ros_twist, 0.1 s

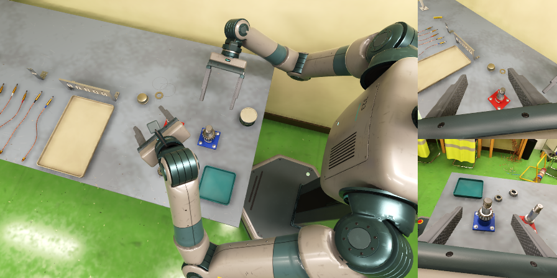R 499 -115 162, -2 84 -54, 100 3 0, 104. L 643 87 305, 64 -50 -58, -51 -85 17, 86. Camera 370 320 1000, 12 -32 -94, -94 -34 0

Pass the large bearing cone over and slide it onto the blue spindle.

right_twist: {linear: {x: 0.000, y: 0.000, z: 0.000}, angular: {x: 0.00, y: 0.00, z: 0.00}}
right_gripper: {position: 0.104}
left_twist: {linear: {x: 0.000, y: 0.000, z: 0.000}, angular: {x: 0.00, y: 0.00, z: 0.00}}
left_gripper: {position: 0.086}
